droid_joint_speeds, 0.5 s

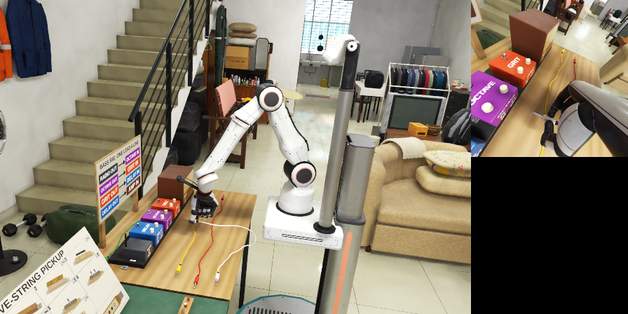R joints -18 22 129 -56 44 143, 513 54 58, 22 22 -95, -6 -97 -24, 0, tips 24 52 154, 26 80 156, 9 64 89, -15 61 80, -31 59 72. Torso joints 570. Base. Camera 131 1516 910, 13 -94 -33, -98 -16 6

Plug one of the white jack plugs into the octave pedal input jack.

[-0.05, 0.23, -0.25, 0.02, -0.02, -0.02, 1.00, 0.000, 0.000, 0.000, 0.000, 0.000, 0.000, 0.000, 0.000, 0.000, 0.000, 0.000, 0.000, 0.000, 0.000, 0.000, 0.000, 0.000, 0.000, 0.000]
